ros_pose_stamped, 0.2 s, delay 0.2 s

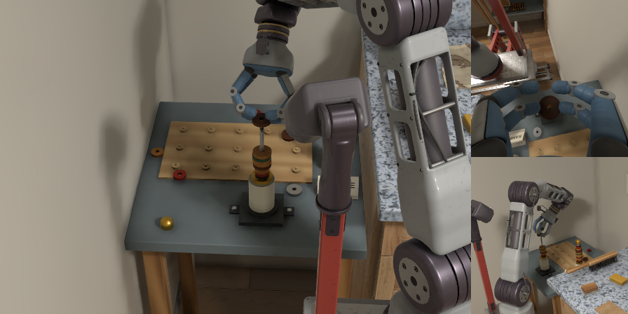R 594 313 243, -69 12 -71, 17 98 0, 16, tips 19 -21 129, 18 11 128, -18 22 130, -18 -22 130. Camera -563 249 1118, 77 7 -64, 8 -100 -2
pose: {position: {x: 0.5939, y: 0.3127, z: 0.2435}, orientation: {x: -0.081, y: -0.921, z: -0.034, w: 0.380}}
gripper: {position: 0.0156}
thumb: {thumb_x: 0.0186, thumb_y: -0.0206, thumb_z: 0.1288}
index: {index_x: 0.0184, index_y: 0.0111, index_z: 0.1277}
middle: {middle_x: -0.0184, middle_y: 0.0218, middle_z: 0.1300}
ring: {ring_x: -0.0184, ring_y: -0.0224, ring_z: 0.1304}

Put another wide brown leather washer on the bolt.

pose: {position: {x: 0.5974, y: 0.3120, z: 0.2325}, orientation: {x: -0.080, y: -0.921, z: -0.034, w: 0.380}}
gripper: {position: 0.0155}
index: {index_x: 0.0184, index_y: 0.0108, index_z: 0.1275}
middle: {middle_x: -0.0184, middle_y: 0.0141, middle_z: 0.1269}
ring: {ring_x: -0.0184, ring_y: -0.0142, ring_z: 0.1271}
